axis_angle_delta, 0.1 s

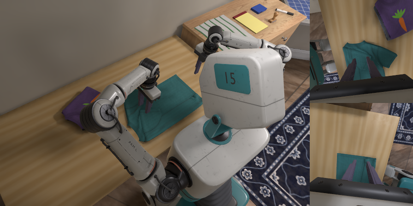R 405 -311 142, 0 0 -100, -100 -5 0, 39. L 397 58 142, 0 0 -100, 100 4 0, 40. Base. Camera -59 455 1027, 41 -41 -81, -60 -79 10

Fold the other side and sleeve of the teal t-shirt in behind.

right position: 1.6 0.3 -0.2; rotation: -0.11 -0.97 -0.21 0.1; gripper: 3.5
left position: 2.7 -0.5 -0.1; rotation: -0.17 -0.84 0.51 0.2; gripper: 3.4
base: 0.0 0.0 0.0
